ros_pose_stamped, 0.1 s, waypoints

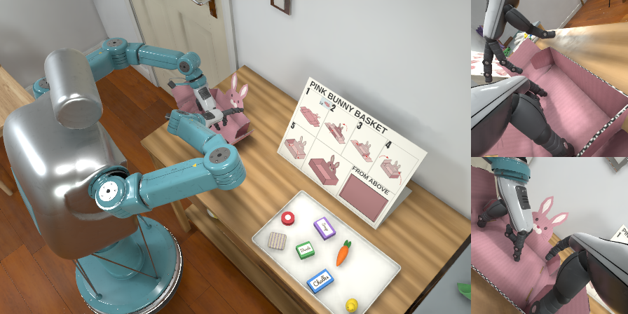R 522 -89 76, 17 1 -99, 98 7 17, 96, tips 15 -37 106, 21 80 125, 4 153 102. L 552 27 11, 1 1 -100, 1 100 1, 72, tips 15 12 122, 15 -107 123, 6 -44 74. Base. Camera 109 -930 1268, 27 49 -83, 80 -59 -8
right_pose: {position: {x: 0.5225, y: -0.0888, z: 0.0764}, orientation: {x: 0.680, y: 0.728, z: 0.062, w: 0.059}}
right_gripper: {position: 0.0960}
right_thumb: {thumb_x: 0.0151, thumb_y: -0.0368, thumb_z: 0.1062}
right_index: {index_x: 0.0212, index_y: 0.0804, index_z: 0.1251}
right_middle: {middle_x: 0.0039, middle_y: 0.1532, middle_z: 0.1020}
left_pose: {position: {x: 0.5525, y: 0.0272, z: 0.0113}, orientation: {x: 0.003, y: 1.000, z: 0.004, w: 0.003}}
left_gripper: {position: 0.0725}
left_thumb: {thumb_x: 0.0152, thumb_y: 0.0119, thumb_z: 0.1218}
left_index: {index_x: 0.0151, index_y: -0.1074, index_z: 0.1229}
left_middle: {middle_x: 0.0060, middle_y: -0.0438, middle_z: 0.0743}
base: {forward: 0.0000, left: 0.0000, turn_left: 0.000}

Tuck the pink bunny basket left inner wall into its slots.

right_pose: {position: {x: 0.5327, y: -0.0865, z: 0.0519}, orientation: {x: 0.709, y: 0.701, z: 0.057, w: 0.055}}
right_thumb: {thumb_x: 0.0146, thumb_y: -0.0353, thumb_z: 0.1074}
right_index: {index_x: 0.0207, index_y: 0.0808, index_z: 0.1258}
right_middle: {middle_x: 0.0040, middle_y: 0.1530, middle_z: 0.1026}
left_pose: {position: {x: 0.5522, y: 0.0266, z: 0.0017}, orientation: {x: 0.003, y: 1.000, z: -0.006, w: -0.001}}
left_gripper: {position: 0.0574}
left_thumb: {thumb_x: 0.0144, thumb_y: 0.0060, thumb_z: 0.1230}
left_index: {index_x: 0.0152, index_y: -0.1121, index_z: 0.1199}
left_middle: {middle_x: 0.0060, middle_y: -0.0437, middle_z: 0.0736}
base: {forward: -0.0001, left: 0.0004, turn_left: 0.000}
